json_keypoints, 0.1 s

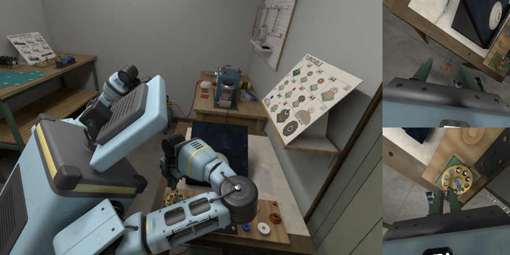R 388 -81 108, -1 0 -100, 8 -100 0, 15. L 484 272 280, 38 -18 -91, -42 -91 1, 65. Base. Camera 26 -569 756, 58 64 -51, 77 -63 8
{"right": {"points": [388.7, -80.9, 228.4, 386.2, -64.0, 108.4, 389.0, -98.7, 108.5]}, "left": {"points": [438.2, 294.4, 389.1, 466.2, 233.9, 280.7, 502.0, 310.6, 280.2]}, "base": [0.0, 0.0, 0.000]}

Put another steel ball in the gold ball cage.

{"right": {"points": [388.5, -81.6, 199.4, 386.3, -65.1, 79.5, 388.9, -97.8, 79.4]}, "left": {"points": [438.3, 294.3, 389.0, 466.2, 233.7, 280.7, 502.1, 310.4, 280.1]}}
